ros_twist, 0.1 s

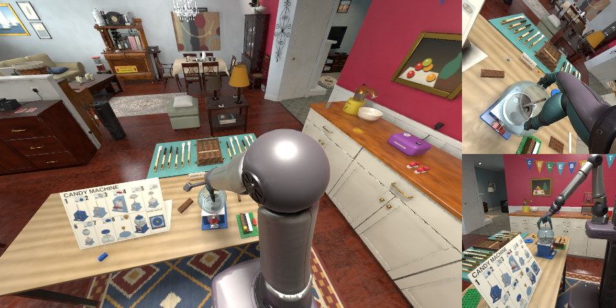R 468 144 241, -1 -1 -100, 99 11 -1, 85, tips 15 -5 125, 24 94 126, 6 95 125, -10 43 55, -22 42 51. Base. Camera 24 138 853, 73 -15 -66, -20 -98 0

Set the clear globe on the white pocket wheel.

twist: {linear: {x: 0.000, y: 0.000, z: 0.000}, angular: {x: 0.00, y: 0.00, z: 0.00}}
gripper: {position: 0.096}
thumb: {thumb_x: 0.000, thumb_y: -0.022, thumb_z: -0.006}
index: {index_x: 0.000, index_y: 0.041, index_z: -0.005}
middle: {middle_x: 0.000, middle_y: 0.042, middle_z: 0.000}
ring: {ring_x: 0.000, ring_y: -0.011, ring_z: 0.031}
little: {little_x: -0.002, little_y: -0.005, little_z: 0.015}
cmd_vel: {linear: {x: 0.000, y: 0.000}, angular: {z: 0.00}}
